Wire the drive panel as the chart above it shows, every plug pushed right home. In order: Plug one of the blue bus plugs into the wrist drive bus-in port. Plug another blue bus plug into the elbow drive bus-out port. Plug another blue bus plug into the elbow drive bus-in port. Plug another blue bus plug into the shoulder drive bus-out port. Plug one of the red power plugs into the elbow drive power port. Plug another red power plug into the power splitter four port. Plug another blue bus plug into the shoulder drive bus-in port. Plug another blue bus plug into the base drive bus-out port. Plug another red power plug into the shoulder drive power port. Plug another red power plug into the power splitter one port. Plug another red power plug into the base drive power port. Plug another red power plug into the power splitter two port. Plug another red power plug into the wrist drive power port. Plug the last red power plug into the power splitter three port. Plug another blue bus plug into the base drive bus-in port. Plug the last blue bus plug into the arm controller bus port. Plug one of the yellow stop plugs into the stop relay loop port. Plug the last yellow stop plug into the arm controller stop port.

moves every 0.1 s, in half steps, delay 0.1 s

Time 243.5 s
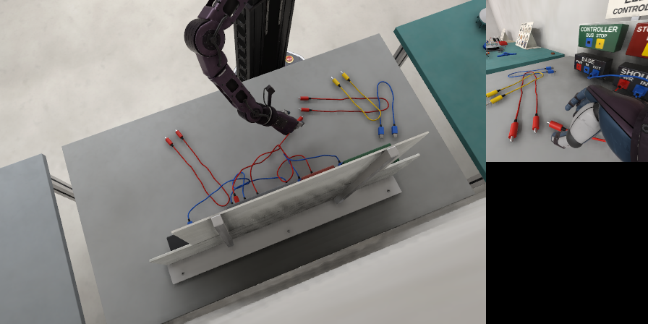C572 R544788384540577549577500436028t513511604i513567605m505537562r491533556l482533550e477704405

hold
R501498502
hold
hold
hold
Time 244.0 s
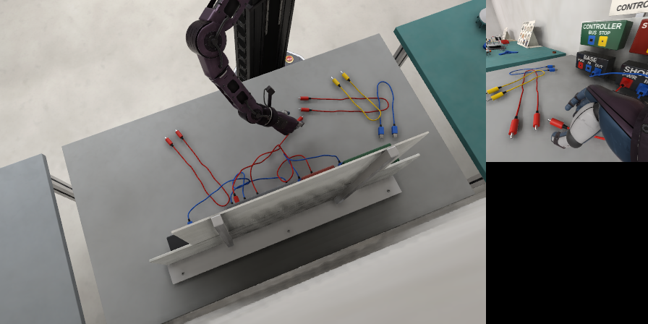C572 R544789385540578549578500437028t513511604i513567605m505537562r491533556l482533550e478704405

R500498500
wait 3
R512510505500502500500t500505500i500495500
R521522510500506500500
R523532511502508499500i500495500
